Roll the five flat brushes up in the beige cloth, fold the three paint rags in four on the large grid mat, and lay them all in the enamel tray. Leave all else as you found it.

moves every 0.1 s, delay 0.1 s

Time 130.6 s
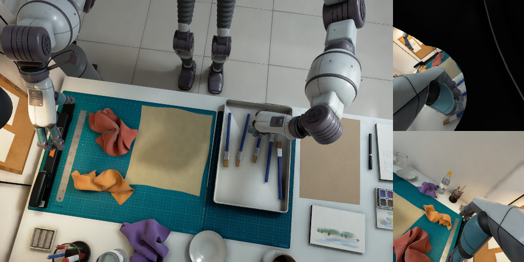C573 R401705319500600500486500401119t521486652i530630654m506630655e396709441 L555740323500600500597500474000t521449653i530435655m506437654e621702412

hold
R500500500 L500500500
Lt500498499i500501500
Lt500509502i500487503m500505494
Lt500528504i500467505m502514475
Lt500547503i494448501m502513454
Lt502546499i493452495m502503451
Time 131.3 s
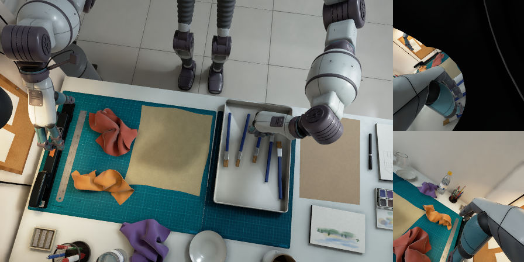C573 R401705319500600500486500401119t521486652i530630654m506630655e396709441 L555740323500600500597500474016t521467656i530412659m507448637e621702412

Lt502532496m501497470
Lt500522495i496484495m500497489
Lm500498495
Lt499507498m500498496
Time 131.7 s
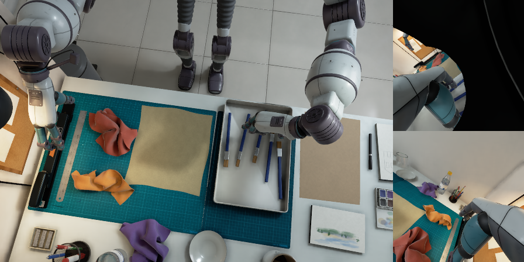C573 R401705319500600500486500401119t521486652i530630654m506630655e396709441 L555740323500600500597500474073t522507654i523378655m509448597e621702412

hold
hold
L501503500t500492501i500504500
L501506500t500489501i500507500
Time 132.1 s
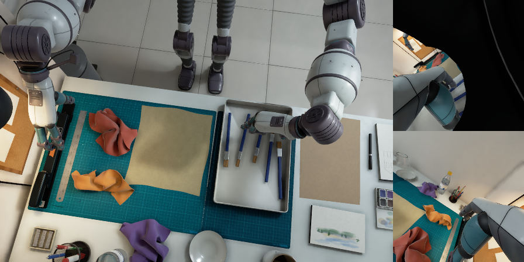C573 R401705319500600500486500401119t521486652i530630654m506630655e396709441 L555740323500600500597500474082t521514652i522376654m509446593e621702412

L502508500t500487501i500509500
L502508500t500489501i500507499
L502508500t500489500i500507499
L502508500t500489500i500508500
